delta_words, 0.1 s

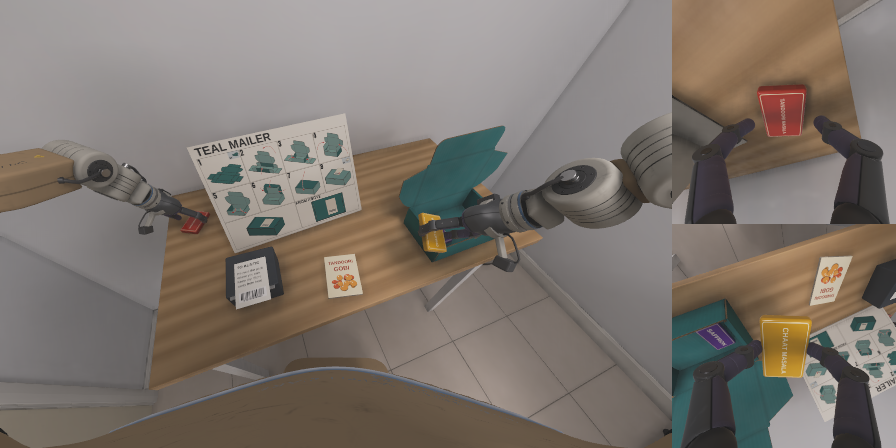R 216 392 281, -40 85 35, -92 -38 -13, 49, tips 0 -32 146, 0 33 146. L -456 540 445, 5 94 34, -99 0 14, 70, tips 0 43 146, 0 -43 147. Base. Head 0 52. Camera 1434, 0 79 62, 100 0 0

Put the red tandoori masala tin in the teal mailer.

R right 0 close 15t500518495i500474492 L left 1 down 13 away 1 tipaway 0 open 1t500500500i500500500 B500500500
